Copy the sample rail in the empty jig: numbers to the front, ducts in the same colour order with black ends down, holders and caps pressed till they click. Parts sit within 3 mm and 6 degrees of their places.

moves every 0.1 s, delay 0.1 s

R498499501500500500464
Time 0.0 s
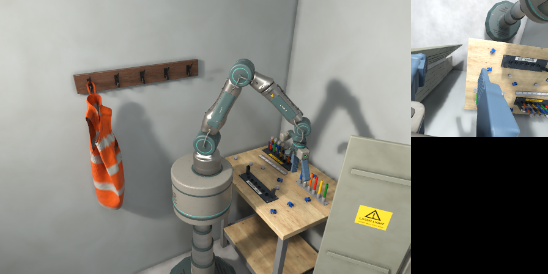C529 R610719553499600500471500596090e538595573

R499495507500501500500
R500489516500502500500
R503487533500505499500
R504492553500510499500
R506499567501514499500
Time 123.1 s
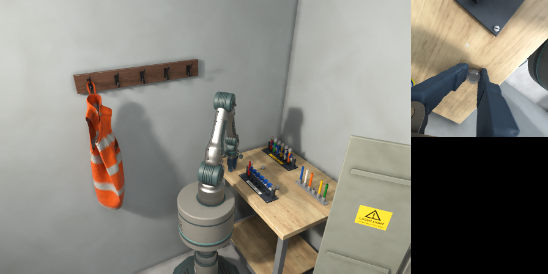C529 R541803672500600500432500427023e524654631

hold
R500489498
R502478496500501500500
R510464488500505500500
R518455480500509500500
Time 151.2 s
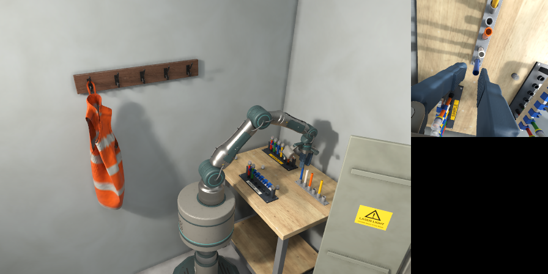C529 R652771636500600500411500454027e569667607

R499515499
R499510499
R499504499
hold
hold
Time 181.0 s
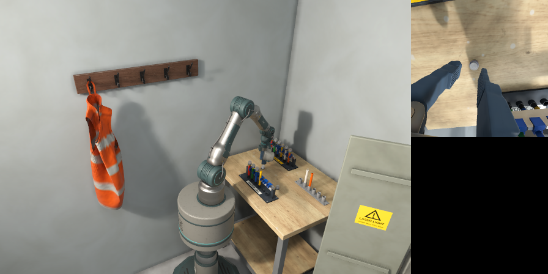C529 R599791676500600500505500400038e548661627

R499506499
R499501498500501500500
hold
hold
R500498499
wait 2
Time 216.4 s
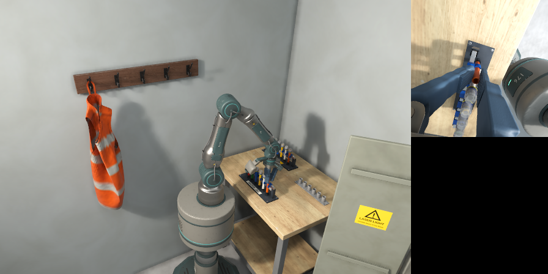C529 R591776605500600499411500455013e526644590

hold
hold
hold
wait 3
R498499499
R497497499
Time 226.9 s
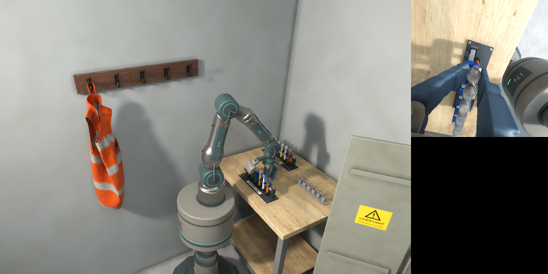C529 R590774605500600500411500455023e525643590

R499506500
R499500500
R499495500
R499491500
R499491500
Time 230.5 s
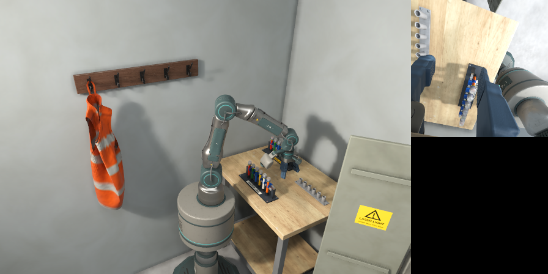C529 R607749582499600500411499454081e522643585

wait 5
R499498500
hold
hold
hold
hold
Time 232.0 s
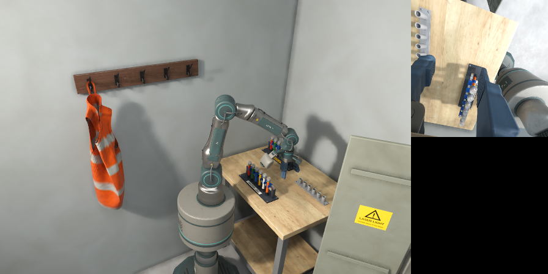C529 R607749582499600500411499455081e522643585

done
